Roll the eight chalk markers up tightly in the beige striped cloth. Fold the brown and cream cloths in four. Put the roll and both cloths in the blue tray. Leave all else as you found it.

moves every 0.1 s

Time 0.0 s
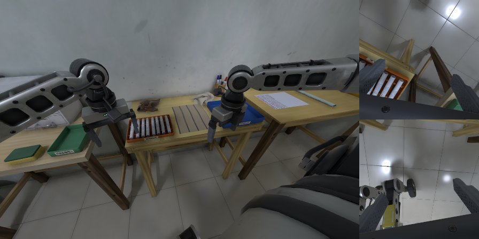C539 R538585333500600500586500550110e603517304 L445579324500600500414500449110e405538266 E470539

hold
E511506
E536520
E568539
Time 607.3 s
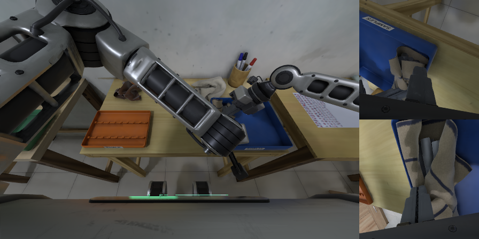C556 R544594317447585500585553500001e622536265 L539592291535586538407538499000e462516303 E500556

hold
R500500500500500500512 L499500501499500499500
L498499501498501498500
R499499500 L497498502497502498500
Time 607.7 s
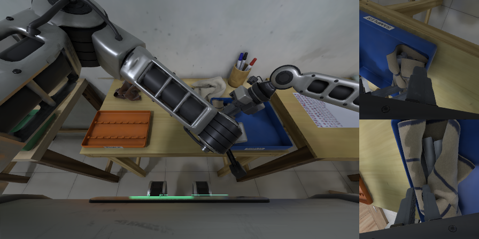C556 R544594317447585500585553500013e622536265 L539591292537586536408539500000e460516303 E500556

R499498500 L496497503497501498500
R500497500 L496497504497501497500
R500497500 L495497505497502497500
R500497500 L493498506496503495500
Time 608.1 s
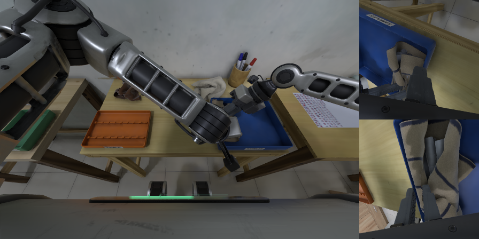C556 R544593317447585500585553500013e622536265 L537590293540586532409542500000e454516304 E500556

R500496500 L491497509494503493500
R501495500 L489497512493504493500
R501494500 L488497514493504493500
R502493500 L487498516493504492500
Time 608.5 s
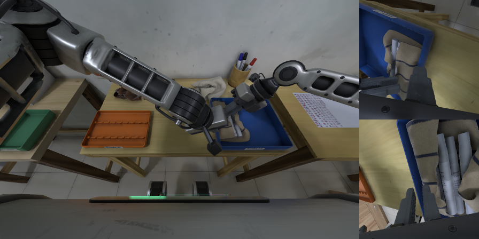C556 R544591317447585500585553500013e623535265 L532589299552583520415553500000e440517304 E500556

R502492501 L487498516493504492500
R503492501500500502500 L488498516494504493500e475496495
R504492500500500504500 L490498515495504493500e479493495
R506492500500500505500 L490498515495504492500e482493495
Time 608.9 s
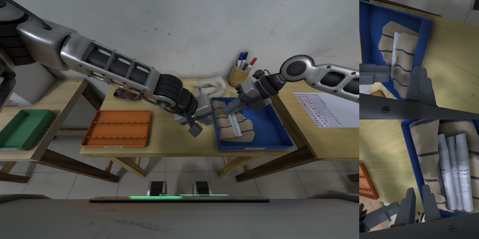C556 R544590320444583501583556499013e621537266 L525591309562578509422562501000e426519307 E500556

R507491500500500505500 L490498515495504492500e483493495
R508491500500500505500 L491498516495504492500
R508492500500499504500 L492498516496503493500
R505494500500500503500 L495498510498502495500e488510497
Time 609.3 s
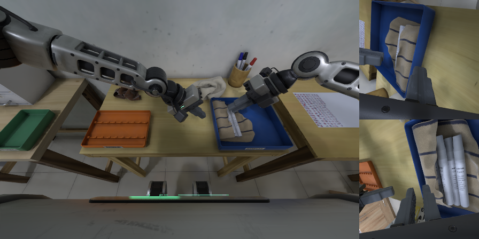C556 R547587321439579501579561500013e623536262 L521590316570571501429570500000e419519305 E500556

R501498500500500501500 Le496505499
hold
hold
hold
hold
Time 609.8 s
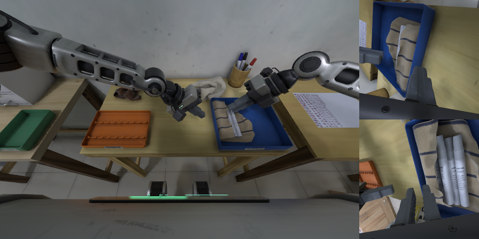C556 R549583317438579500579562500013e626533259 L523587312571570501430571499000e420517300 E500556

R507504497499500493524 L500501500
R514507495499500485500
R517507495500500482500
R517508495500500482500
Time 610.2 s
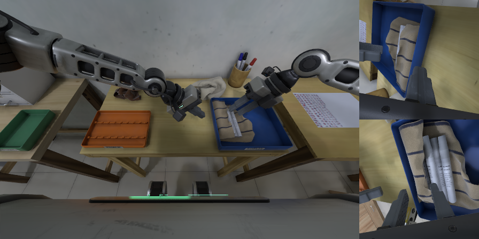C556 R554585315453588500588547500037e625531260 L523587312571570501430571500000e420517300 E500556

R517508495500500482500
R516508495500500482500
R516507494500500482500
R517508494500500482500
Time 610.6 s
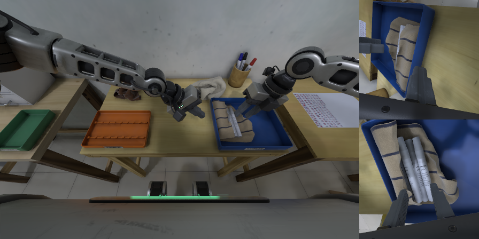C556 R561589313477597500597523500037e624531262 L523587312571570501430571499000e420517300 E500556

R517508495500500482500
R515507496500500483500e496496510
R510504497500500490500e497497506
R504501499500500496500
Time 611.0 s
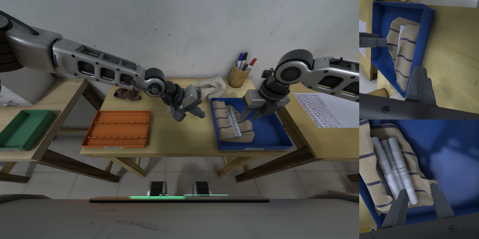C556 R567592311499600501600501500037e623530266 L523587312571570501430571499000e420517300 E500556

L500500500
hold
R501500500499500501500 L501499500500500501540
R508499503499500506500 L508496500500500502500
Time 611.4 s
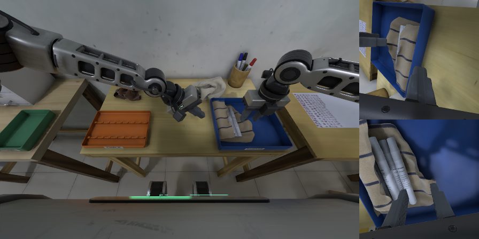C556 R567592311500600500600500500037e623530266 L523587312571571501429571499006e420517300 E500556

R516498506500500512500 L515494501500500503500
R520498507500500515500 L520494502500500504500
R520498506500500515500 L521495502500500504500
R518499506500500515500 L521497501500500504500
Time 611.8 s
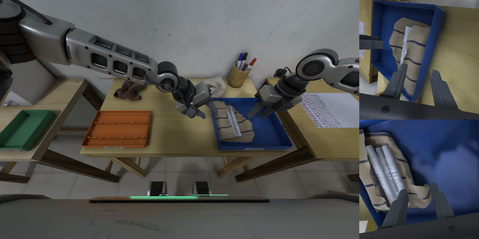C556 R575591314480598499598520500037e627529256 L531585313567574501426567499040e429514302 E500556

R516499506501500515500 L522497501500500504500e528493504
R514500505501500514500 L524498501500500504500e529493503
R513500504500500514500 L525500502500500504500
R511500504500500513500 L526501502500500505500
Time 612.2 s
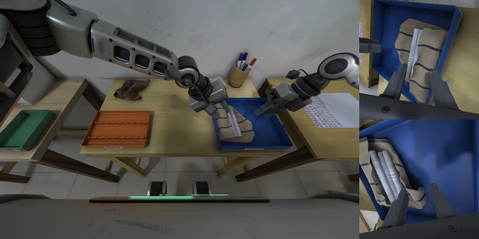C556 R581591316460592500592540500037e629528250 L541584313562578500422562499040e441512304 E500556

R510501504501500511500 L527503502500500507500
R509502503501500510500 L528505501500500507500
R509503503500500509500 L529507502500500507500
R508504503500500509500 L531509502500500507500
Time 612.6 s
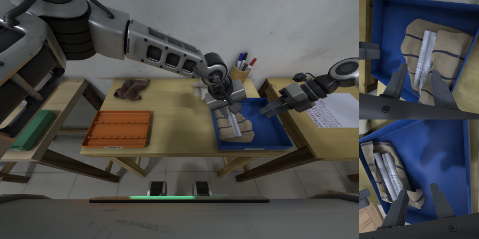C556 R585591318446584500584554501037e629529249 L553587314554584500416554499040e457514303 E500556

R507506502500500510500 L533511503501500507500
R506506501500500510500 L534513503501500507500
R504506501500500509500 L532513502501500506500
R502504501500500506500 L520508501500499503500
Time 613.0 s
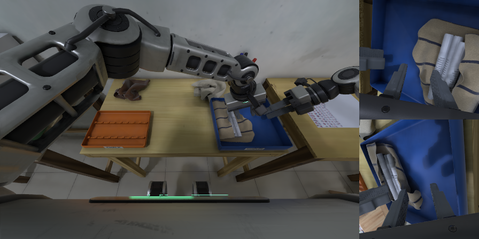C556 R587594318436577500577564501037e629531250 L565591315546589500411546500040e476521299 E500556

L507502501
hold
L500500500
L500501500
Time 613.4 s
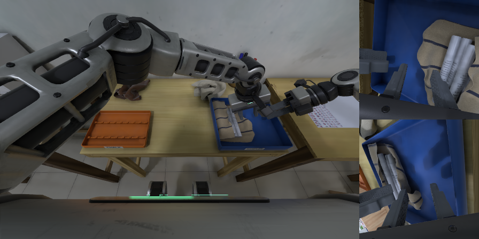C556 R588594318433574500574567501037e629531250 L569592316544590500410544499040e478522298 E500556

L501504500
L503508501
L503509501
L502508501
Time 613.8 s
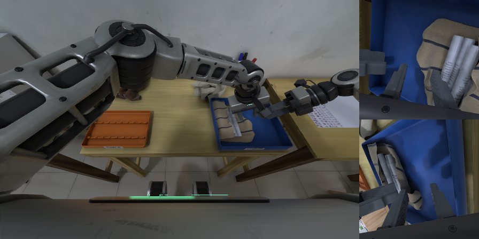C556 R588594318433574500574567501037e629531250 L570595316544590500410544499040e479524297 E500556

L501507500
L501507500e499508499
L500506500e499508500
L499506500e499506500
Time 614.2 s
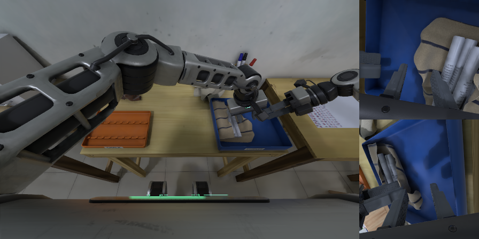C556 R588595318433574500574567501037e629531250 L570598316544590500410544499040e479527297 E500556

L499505500e499504500
R500499500 L500504500e501505500
L500502500
hold
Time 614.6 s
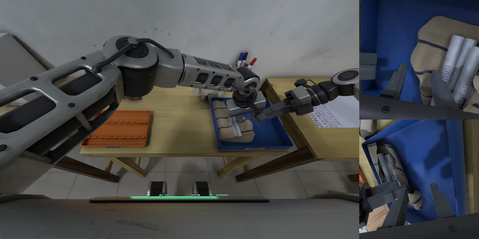C556 R586598322433574501574567500037e627535253 L568603319544590500410544500040e478532301 E500556

hold
hold
L500500500500500500460
hold
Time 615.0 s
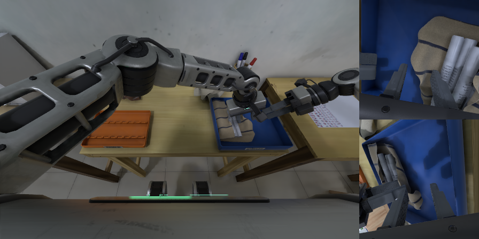C556 R586597322433574501574567500037e627534253 L568603319544590500410544500040e477532301 E500556

hold
hold
hold
hold
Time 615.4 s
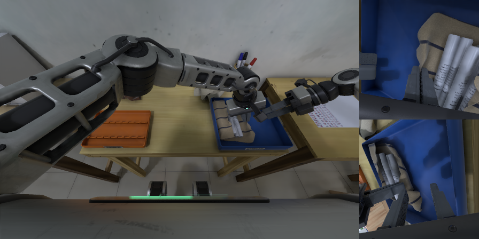C556 R586597322433574501574567500037e627534253 L568603319544590500410544500002e477532301 E500556

hold
hold
hold
hold
R500500499 L499499500
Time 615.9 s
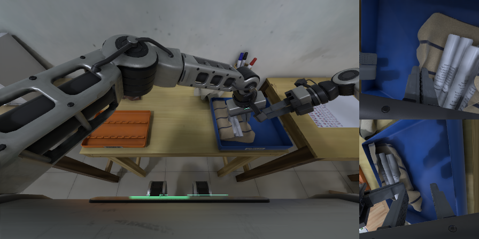C556 R586597322433574501574567500037e627534253 L568603319544590500410544500002e477532301 E500556

R500499498 L497498500
R500499498 L496497500
R500499498 L496497501
R500499498 L496497501
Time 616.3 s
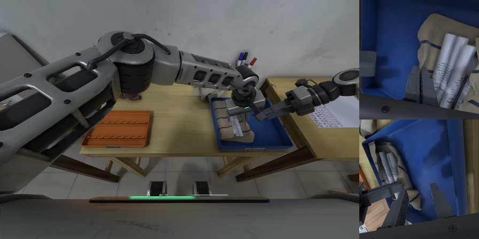C556 R586597321433574501574567500037e627534252 L567602319544590500410544500002e476531302 E500556

R500499498 L496497500500500499500
R500499497 L496497500
R500499497 L496497500
R500499497 L496497501
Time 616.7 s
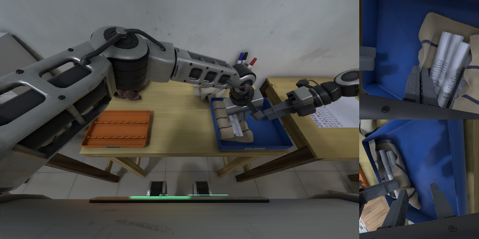C556 R586597320433574501574567500037e627534251 L565601319545589500411545500002e473529303 E500556

R500500497 L497498500
R500499497 L497498500500501499500
R499499496500501499500 L496498500
R499499496501501499500 L496498501500500499500
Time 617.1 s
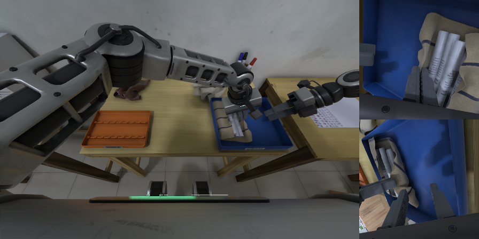C556 R586596318433575501575567499037e628533249 L563600320546589500411546501002e471529304 E500556

R499499496501501499500 L496498501
R498499495501501499500 L497498500500500499500
R498499495501501499500 L497498500
R498499495501501499500 L496498501500500499500
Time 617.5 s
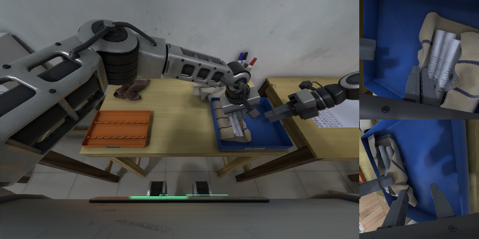C556 R585596317435576503576565500037e628531247 L562599320547588500412547500002e469528305 E500556

R498499495501501499500 L496498501500500499500
R497499495501501499500 L497498500500500499500
R498499495501501499500 L497499500500500499500
R499500495501501499500 L497499500
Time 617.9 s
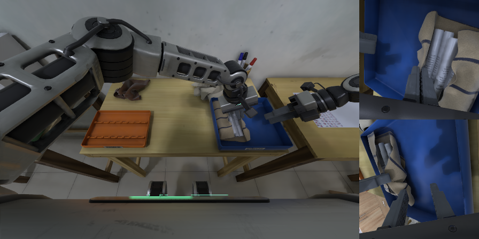C556 R584595315436576505576564499037e629530244 L561598320548588500412548500002e467527306 E500556

R498500496501501499500 L497499500
R497499496501501499500 L497498500500500499500
R497499496502501499500 L497498500
R497500496502501499500 L497498500
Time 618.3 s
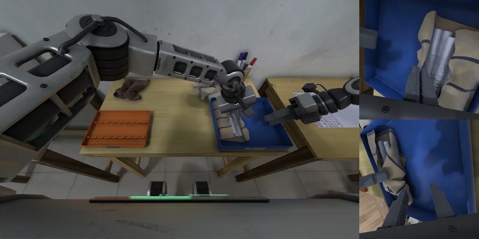C556 R583595313437577508578563499037e629528241 L559597320550587500413550500002e465527306 E500556

R497500495501501499500 L498499500
R498499496501501498500 L498499501500500499500
R497499496 L498498500
R496499496501501499500 L497498500
